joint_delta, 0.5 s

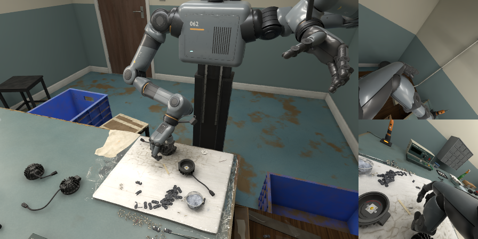R joints 13 35 -63 112 -15 -88 101, 459 -102 45, 11 3 -99, 86 -50 8, 12, tips 17 27 107, 26 67 109, 6 44 75, -13 40 67. L joints -44 93 64 136 -125 60 -29, 505 301 480, 84 -43 -32, -38 -90 23, 96, tips 17 13 122, 29 -106 123, 6 -107 125, -18 -107 121. Torso joints 711. Camera 1024 155 645, -78 -26 -56, -30 95 -1

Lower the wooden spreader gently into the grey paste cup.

R524470512457561480458499t500500500i500500500m500500500r500500500 L500500500500500500500500
